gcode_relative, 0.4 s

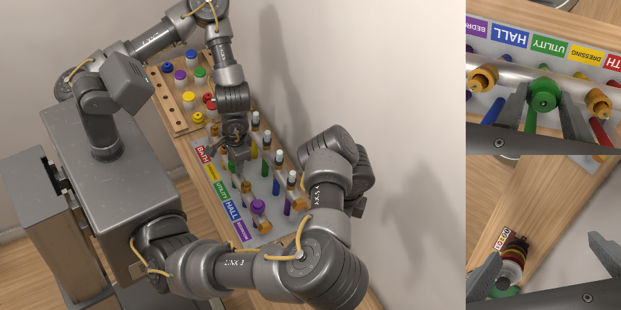R 405 -335 387, 0 0 -100, 76 65 0, 110. L 393 71 120, 1 0 -100, 8 100 0, 40. Base. Camera -54 -722 1422, 28 51 -81, 87 -50 -1

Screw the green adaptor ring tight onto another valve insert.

T2 G91 G1 X0.0 Y0.0 Z0.0 A0.0 B0.0 C-0.2 S54.7
